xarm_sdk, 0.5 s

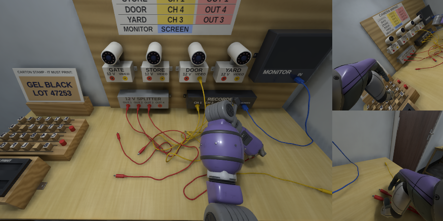R 478 -315 45, 28 -36 -89, -79 -62 0, 13, tips 17 27 107, 17 67 108, 6 44 74, -10 40 66. L 381 460 222, 35 -14 -93, -86 35 -38, 17, tips 15 -24 124, 16 -69 125, 6 -43 74, -10 -40 66. Base. Head 0 43. Camera 177 0 514, 74 0 -68, 0 -100 0
right.set_servo_cartesian([478.4, -315.0, 44.6, 179.8, -27.3, -51.8])
right.set_gripper_position(116)
right.move_thumb(17.1, 27.2, 106.7)
right.move_index(17.4, 66.9, 107.8)
right.move_middle(6.4, 43.7, 73.8)
right.move_ring(-9.8, 40.3, 65.7)
left.set_servo_cartesian([381.4, 460.0, 221.9, -157.9, 0.2, -112.3])
left.set_gripper_position(153)
left.move_thumb(15.1, -24.1, 124.1)
left.move_index(15.5, -69.3, 125.1)
left.move_middle(6.4, -43.4, 74.2)
left.move_ring(-10.3, -40.2, 66.4)
base.move(0.0, 0.0, 0.0)
head.move(-0.1, 42.5)

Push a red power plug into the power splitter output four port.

right.set_servo_cartesian([490.1, -330.0, 4.4, 180.2, -26.9, -52.4])
right.set_gripper_position(120)
right.move_thumb(17.2, 27.2, 106.8)
right.move_index(17.4, 66.8, 107.7)
right.move_middle(6.4, 44.4, 73.2)
right.move_ring(-9.8, 40.5, 65.0)
left.set_servo_cartesian([381.4, 459.9, 222.0, -157.9, 0.2, -112.3])
left.set_gripper_position(151)
left.move_thumb(15.0, -24.5, 124.2)
left.move_index(15.5, -69.4, 125.0)
left.move_middle(5.6, -43.4, 74.2)
left.move_ring(-10.3, -40.2, 66.6)
base.move(0.2, -0.1, 0.0)
